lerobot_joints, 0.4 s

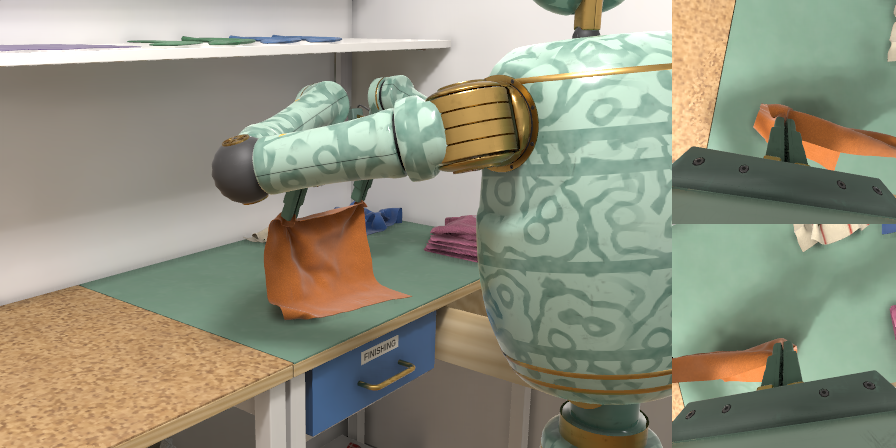R joints 71 6 -53 85 85 -129 91, 584 -22 982, 36 7 -93, 17 -99 0, 2. L joints 81 36 -69 106 99 -121 113, 547 173 982, 36 7 -93, 18 -98 0, 2. Torso joints 307. Base. Camera -598 1001 1312, 75 -61 -24, -63 -78 0
{"right_j1.pos": 71.3, "right_j2.pos": 6.4, "right_j3.pos": -52.6, "right_j4.pos": 84.7, "right_j5.pos": 85.5, "right_j6.pos": -128.7, "right_j7.pos": 91.2, "right_grip.pos": 2, "left_j1.pos": 80.9, "left_j2.pos": 36.2, "left_j3.pos": -69.4, "left_j4.pos": 105.9, "left_j5.pos": 99.3, "left_j6.pos": -120.7, "left_j7.pos": 113.5, "left_grip.pos": 2, "t1.pos": 307.1, "forward.pos": 0.0, "left.pos": 0.0, "turn_left.pos": 0.0}

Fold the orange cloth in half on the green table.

{"right_j1.pos": 70.7, "right_j2.pos": 2.8, "right_j3.pos": -52.6, "right_j4.pos": 72.2, "right_j5.pos": 73.8, "right_j6.pos": -115.0, "right_j7.pos": 77.4, "right_grip.pos": 3, "left_j1.pos": 75.2, "left_j2.pos": 32.7, "left_j3.pos": -66.0, "left_j4.pos": 96.0, "left_j5.pos": 89.5, "left_j6.pos": -114.7, "left_j7.pos": 102.5, "left_grip.pos": 3, "t1.pos": 308.2, "forward.pos": 0.1, "left.pos": -0.1, "turn_left.pos": 0.0}
